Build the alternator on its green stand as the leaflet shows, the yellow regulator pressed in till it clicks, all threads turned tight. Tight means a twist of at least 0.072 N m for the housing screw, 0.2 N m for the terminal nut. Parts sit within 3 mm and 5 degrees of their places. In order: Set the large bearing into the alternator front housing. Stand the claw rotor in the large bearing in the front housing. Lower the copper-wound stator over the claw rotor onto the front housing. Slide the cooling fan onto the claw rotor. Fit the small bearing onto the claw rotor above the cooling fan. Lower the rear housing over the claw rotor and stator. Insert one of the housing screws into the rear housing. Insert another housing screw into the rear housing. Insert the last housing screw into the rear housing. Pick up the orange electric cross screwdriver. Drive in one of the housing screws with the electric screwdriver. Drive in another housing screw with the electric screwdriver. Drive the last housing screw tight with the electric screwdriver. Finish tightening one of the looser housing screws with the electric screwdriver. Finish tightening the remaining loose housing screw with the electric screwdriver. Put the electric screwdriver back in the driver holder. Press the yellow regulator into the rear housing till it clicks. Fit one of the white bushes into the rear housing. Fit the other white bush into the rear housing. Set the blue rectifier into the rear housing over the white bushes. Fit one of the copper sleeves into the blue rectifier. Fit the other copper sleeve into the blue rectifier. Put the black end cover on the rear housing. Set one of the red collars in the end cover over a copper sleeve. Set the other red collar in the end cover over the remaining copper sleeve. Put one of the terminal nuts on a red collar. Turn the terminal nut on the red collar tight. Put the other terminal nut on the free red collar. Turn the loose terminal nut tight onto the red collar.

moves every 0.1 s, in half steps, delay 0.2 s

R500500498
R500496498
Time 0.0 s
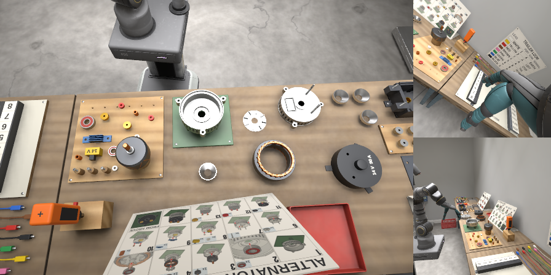C570 R365590375500600500491500400080t513490603i518589604m503590605e427566442

R500484498e500484500
R500466498e500466500
R498448498e500450498
R498434498e497444496
R498434498e497444496
R500440498e500444498
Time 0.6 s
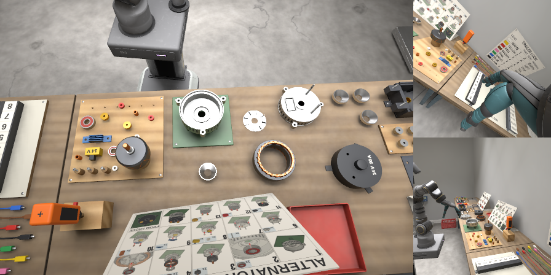C570 R366585375500600500491500400080t513490603i518589604m503590605e427562442

R500446498e500446500
R500448498e500446500
R500446498e500446500
R500452500e502446502
R500466500e503452506
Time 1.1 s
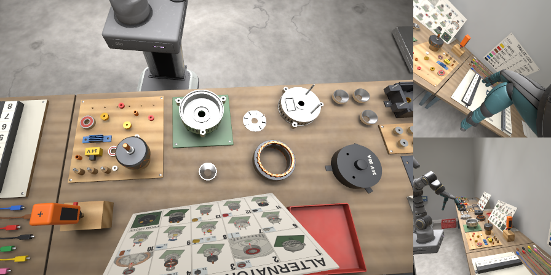C570 R365572375500600500491500400080t513490603i518589604m503590605e427551441

hold
R500494498
hold
hold
R508516486500492500500t500504501i500496501m500496500
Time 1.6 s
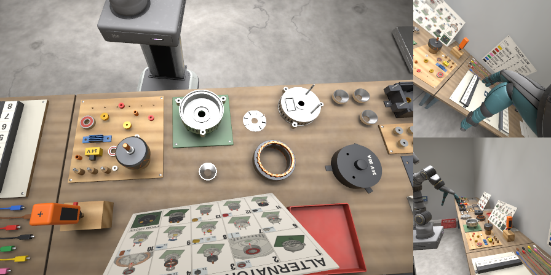C570 R365566375500600500491500400080t513490603i518589604m503590605e427542442

R516536473500484500500t500510501i500490501m500490500
R529562455500472500500t500511501i500488501m500488500
R537580441500464500500t500506500i500495500m500495500
R545598429500456500500t500504500i500497500m500495500
R550608423500452500500t500512501i500493501m500496500
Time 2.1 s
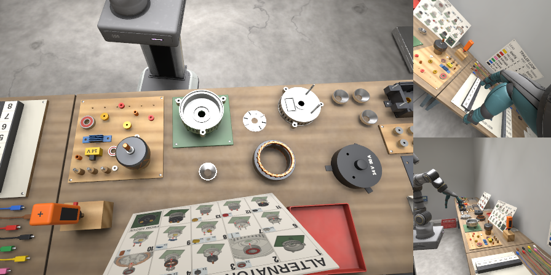C570 R368571372500600500499500400070t513498605i518580606m503581605e427542442

R553614420500448500500t500502500i500499500m500498500
R553614420500448500500t500510500i500494500m500497500
R553616420500448500500t500496499i500503499m500501500
R554616422500450500500
R552618422500450498500m500501500
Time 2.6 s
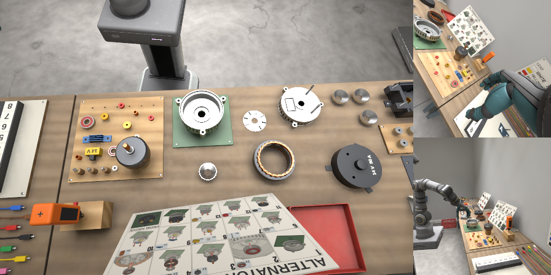C570 R379595355500600500536500407055t513507605i518574606m503576605e424542433

R552620424500452498500i500501500
R550620425500452500500
R548622427498454500500
R547622429498454500500
R545624433498456500500
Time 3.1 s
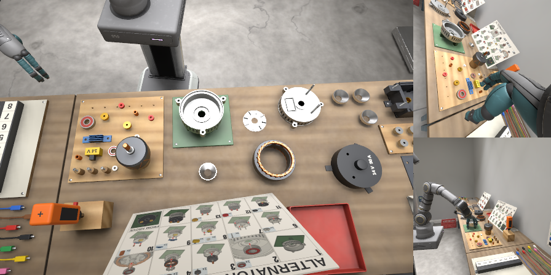C570 R390620339500600501567501426061t513503604i518576605m503577605e420546413

R542624438500460500500
R538620447500464500500
R529608458500472500500
R521594470498480500500
R511574482
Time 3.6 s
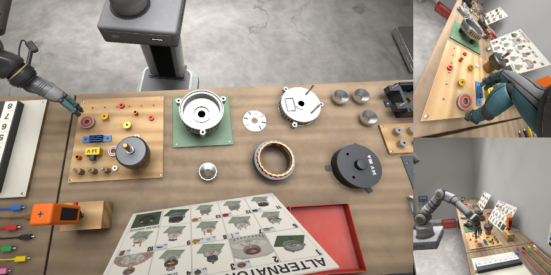C570 R399646326500600501586501449061t513502604i518576605m503577605e415559393

R505556491498496500500
R502534498
hold
hold
hold
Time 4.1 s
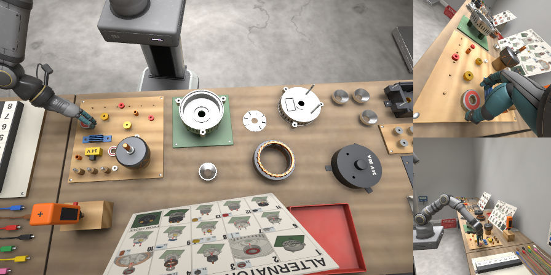C570 R402660322500600500589500455061t513502604i518576605m503577605e412568385

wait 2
R498510500
R498520500500500498500
R498526500e500518486
R498522498e500516488
R500514500
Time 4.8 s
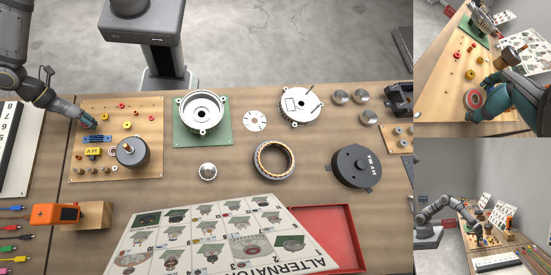C570 R401662323500600500589500455061t513502604i518576605m503577605e412569384

hold
hold
R500500500t500504500i500497500m500497500
Rt500506500i500495500m500495500
Rt500506500m500495500
Rt500506500i500495500m500495500
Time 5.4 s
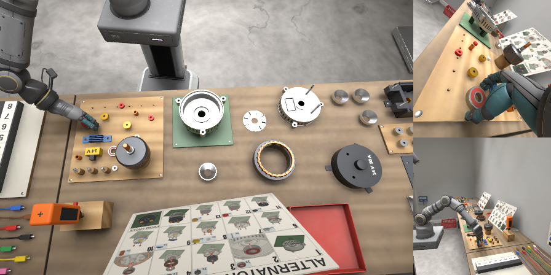C570 R401665323501600500589499455059t513504604i518575605m503576605e412571383

Rt500505500i500495500m500495500
Rt500505500i500495500m500495500
Rt500504500i500495500m500495500
Rt500499500i500495500m500495500
Ri500501500m500495500
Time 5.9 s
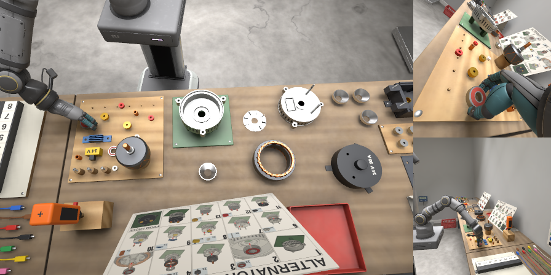C570 R401665323501600500589499455045t513511604i518568605m504569605e412571383

Rt500503500i500499500m500499500
Rt501510499i500497499
Rt501516498i500492499m500498499
Rt501515498i500491499
Rt500514498i500490499m500494499
Ri499489499
Rm500494499
Rt501514498i499490499
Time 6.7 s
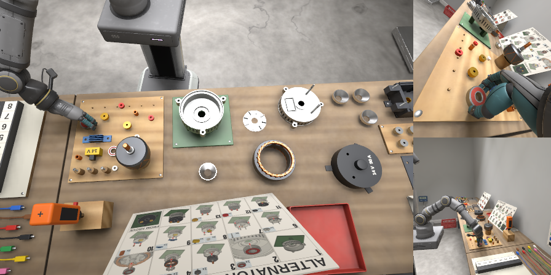C570 R401665323501600500589499455041t513513604i518567605m503566605e412571383

hold
R500498500
R500494500
R500486500
R500474500
R500462500
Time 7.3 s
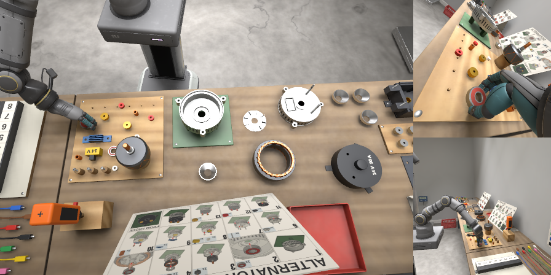C570 R401665323501600500589499455040t512513604i518566605m503565605e412571383

R498454500
R498452500
R498464500
R500478500
hold
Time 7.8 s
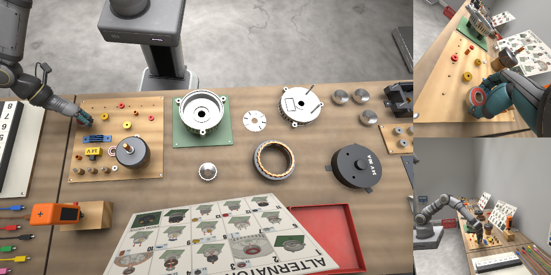C570 R401658322500600500589499455040t512513604i518566606m503565605e413567385

hold
hold
B500501500
B500507500
B500518500
R502500500 B499533500
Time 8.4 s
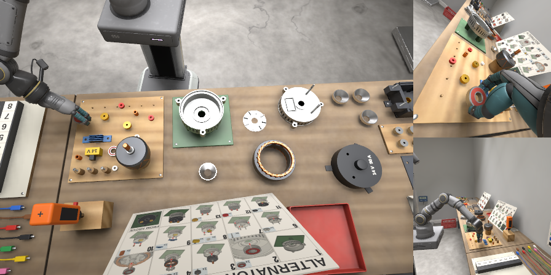C570 R401655322501600500589499455040t512513604i518566606m503565605e414566386

B499546500
B498557500
B498564500
B498568499
B499569499
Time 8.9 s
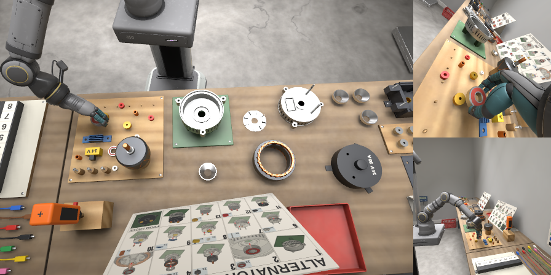C570 R418655321501600500589499455040t512513604i518566606m503565605e430566385

B499566499
B499561500
B499552500
B499542500
B499528500
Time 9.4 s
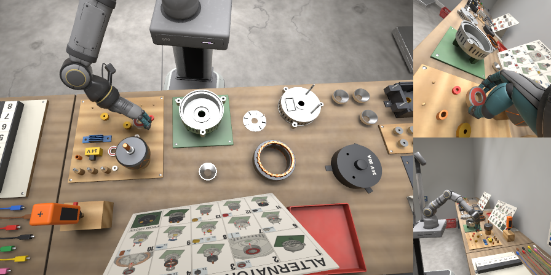C570 R451655319500600500589500455040t512513604i518566606m503565605e463566383

B499514500
hold
hold
hold
hold
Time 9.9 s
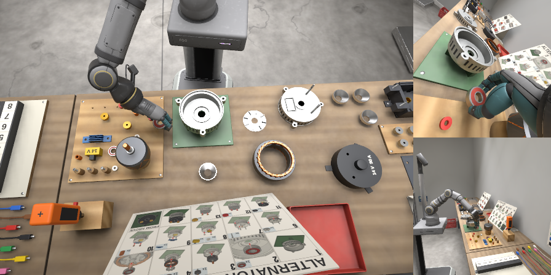C570 R464655319500600500589500455040t512513604i518566606m503565605e476566382

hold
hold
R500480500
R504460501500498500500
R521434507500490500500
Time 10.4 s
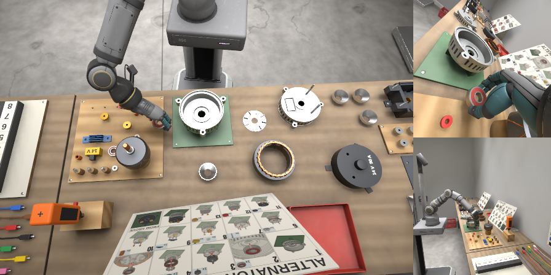C570 R463655319501600500589499455040t512513604i518566606m503565605e476566382

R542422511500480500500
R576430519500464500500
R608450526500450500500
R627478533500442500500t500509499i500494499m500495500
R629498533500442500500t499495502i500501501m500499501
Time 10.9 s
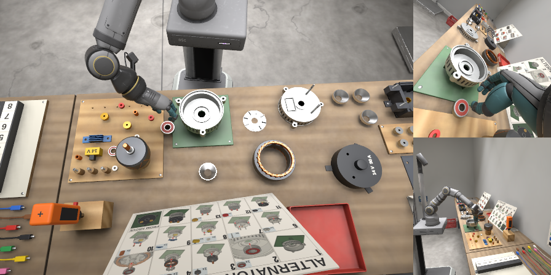C570 R469643320500600499593499464025t513522603i517559605m503562605e479561387

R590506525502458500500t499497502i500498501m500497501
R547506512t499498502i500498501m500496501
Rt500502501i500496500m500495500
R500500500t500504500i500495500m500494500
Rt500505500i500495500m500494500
